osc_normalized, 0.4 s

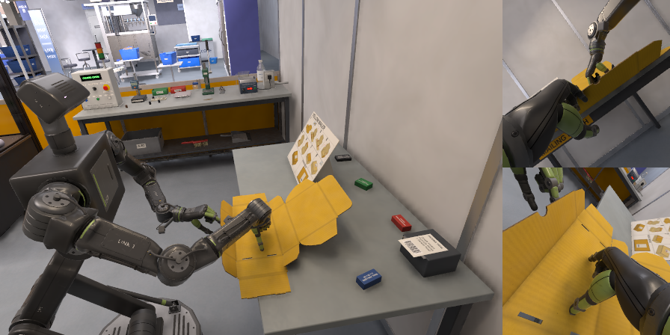R 563 -32 793, 9 -2 -100, 7 100 -1, 71, tips 14 -12 123, 14 105 124, 6 43 74, -10 40 66, -22 39 59. L 406 66 795, 70 -25 -67, -63 21 -74, 37, tips 15 -9 125, 16 -79 126, 6 -43 74, -10 -40 66, -22 -39 60. Base. Camera 440 -845 1530, 12 87 -47, 98 -18 -8

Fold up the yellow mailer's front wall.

[-0.002, 0.001, -0.002, 0.000, 0.000, 0.000, -0.40, 0.000, 0.000, 0.000, 0.000, 0.000, 0.000, 0.000, 0.000, 0.000, 0.000, 0.000, 0.000, 0.000, 0.000, 0.000, 0.281, -0.019, 0.127, 0.027, 0.411, -0.024, 0.12, 0.000, 0.000, 0.000, -0.005, -0.019, -0.005, 0.000, 0.000, 0.000, 0.000, 0.000, 0.000, 0.000, 0.000, 0.000, 0.000, 0.000, 0.000]
